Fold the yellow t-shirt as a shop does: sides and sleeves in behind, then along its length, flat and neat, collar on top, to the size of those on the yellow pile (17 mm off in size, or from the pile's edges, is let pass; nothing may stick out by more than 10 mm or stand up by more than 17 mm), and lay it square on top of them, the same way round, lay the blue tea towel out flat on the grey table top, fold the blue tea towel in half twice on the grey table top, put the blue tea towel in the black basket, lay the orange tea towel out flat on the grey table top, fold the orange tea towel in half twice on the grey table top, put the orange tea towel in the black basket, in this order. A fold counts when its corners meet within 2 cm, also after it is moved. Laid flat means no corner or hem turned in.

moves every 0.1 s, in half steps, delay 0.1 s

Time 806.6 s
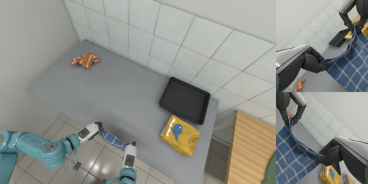C562 R502669263508593536520463591000t516537625i521550625m504547625e546644172 L462669283523593528440537429000t516463625i522447626m505450627e368660265

R515524533 L515524533
R516528531 L514528530500500502500
R516530529498500502500 L514530528500500502500
R514530530 L516530529
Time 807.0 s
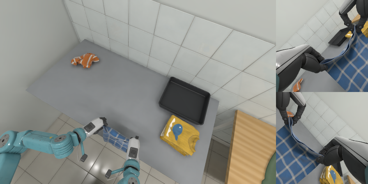C562 R505674270508593535520464591000t516537625i521550625m504547625e545647175 L465674290523594527439535429000t516463625i522447626m505450627e370662265

R514532530 L516530531498500500500
R516530531 L514530530498500502500
R516528531498500500500 L514528530
R516526531 L516526531500500502500
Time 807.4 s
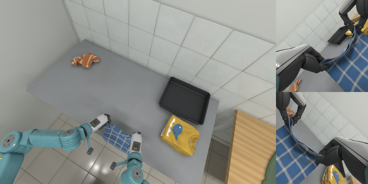C562 R508680276507594534520465592000t516537625i521550625m504547625e544651178 L468680296522594526439534428000t516463625i522447626m505450627e373665265

R516526531498500500500e490506515 L515526533
R516526531498500500500e487504516 L516526531498500500500
R514524530 L516526531498500500500
R514526530498500502500 L514526530498500502500
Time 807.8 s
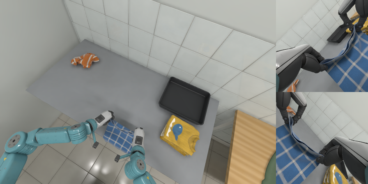C562 R512686283507594532520467592000t516537625i521550625m504547625e541653182 L472686303521595525439533428000t516463625i522447626m505450627e376667264

R514526528 L514526528
R514522526 L512522526
R511518520 L511516522e514498500
R508514515498502500500 L508512515500500500500
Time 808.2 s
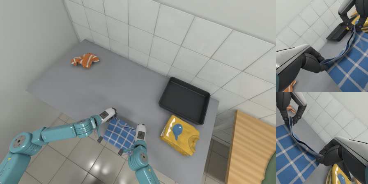C562 R515691289507595531520468593000t516537625i521550625m504547625e538656185 L475691309520595524438531428000t516463625i522447626m505450627e380669264

R504508511 L504508511
R501504506500500500500 L503506507
R502502502
hold
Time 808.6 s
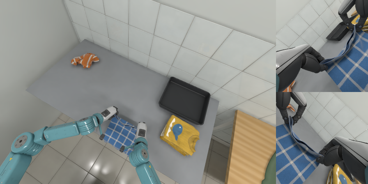C562 R516694291507595530520469593000t516537625i521550625m504547625e537657187 L476693312520595524438531428000t516463625i522447626m505450627e382669264

hold
hold
hold
hold
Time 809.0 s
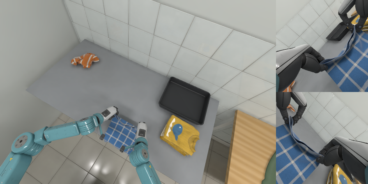C562 R516694292507595530520469593000t516537625i521550625m504547625e537657187 L476693312520595524438531428000t516463625i522447626m505450627e382669264

hold
hold
hold
hold
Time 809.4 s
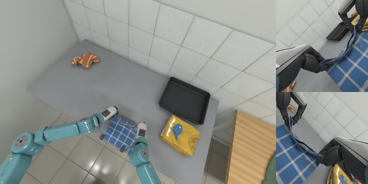C562 R516694291507595530520469593000t516537625i521550625m504547625e537657187 L476693312520595524438531428000t516463625i522447626m505450627e382669264

hold
hold
R503500507 L503500507
R508498513 L506500513
R511498520 L511500520
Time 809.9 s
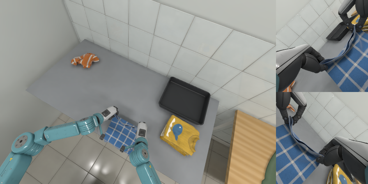C562 R516693292507595530520469593000t516537625i521550625m504547625e537657187 L476693312520595524438531428000t516463625i522447626m505450627e382669264

R511500522 L511500522
R509502522 L509502522
R508506517 L508504517
R506510513 L506510513
